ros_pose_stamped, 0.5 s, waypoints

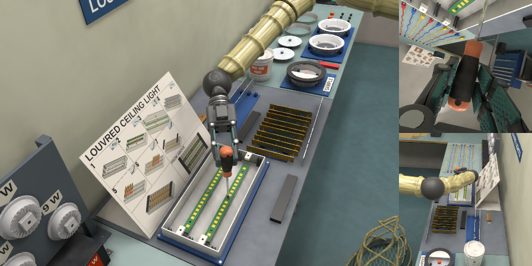R 706 158 183, -36 85 -39, -92 -40 0, 32. Camera 514 743 812, 31 -69 -66, -94 -34 -8
pose: {position: {x: 0.7063, y: 0.1577, z: 0.1827}, orientation: {x: -0.695, y: 0.457, z: 0.462, w: 0.306}}
gripper: {position: 0.0318}

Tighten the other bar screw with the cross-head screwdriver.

pose: {position: {x: 0.7026, y: 0.1576, z: 0.1766}, orientation: {x: -0.603, y: 0.576, z: 0.398, w: 0.382}}
gripper: {position: 0.0005}
